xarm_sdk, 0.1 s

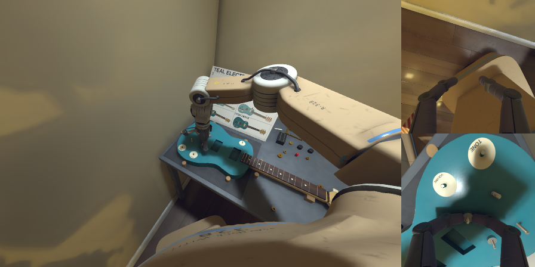R 461 -170 803, 0 -1 -100, 100 -9 0, 12, tips 0 -15 129, 0 14 130. L 50 331 430, 0 0 -100, 84 -54 0, 40, tips 0 28 146, 0 -28 147. Base. Head -20 49. Camera 96 -25 1343, 62 -23 -75, -34 -94 0
right.set_servo_cartesian([461.0, -169.6, 802.6, -180.0, 0.5, 85.1])
right.set_gripper_position(81)
right.move_thumb(0.0, -14.8, 129.2)
right.move_index(0.0, 13.8, 130.2)
left.set_servo_cartesian([50.5, 331.4, 429.9, 179.8, 0.1, 57.2])
left.set_gripper_position(268)
left.move_thumb(0.0, 28.4, 146.0)
left.move_index(0.0, -27.9, 146.5)
base.move(0.0, 0.0, 0.0)
head.move(-20.1, 48.6)

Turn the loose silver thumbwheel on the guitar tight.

right.set_servo_cartesian([460.7, -170.1, 802.3, -180.1, 0.1, 81.5])
right.set_gripper_position(66)
right.move_thumb(0.0, -15.3, 129.3)
right.move_index(0.0, 14.3, 130.2)
left.set_servo_cartesian([50.4, 331.1, 430.0, 179.9, 0.0, 57.2])
left.set_gripper_position(269)
left.move_index(0.0, -28.3, 146.3)
